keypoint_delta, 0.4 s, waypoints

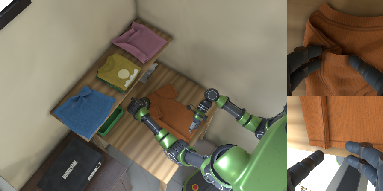R 218 1617 575, -25 91 -34, 53 42 74, 30, tips 0 -24 145, 12 23 146, -12 23 146. L -60 1670 702, 1 100 1, 58 -2 81, 40, tips 0 29 146, 12 -28 147, -12 -28 146. Base. Camera 2493, -4 90 44, 100 4 0

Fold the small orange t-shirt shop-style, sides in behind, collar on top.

R512485525530532543540508557t500500500i500500500m500501500 L578451544503500492493499501t500500500i500500500m500500500 B500500500
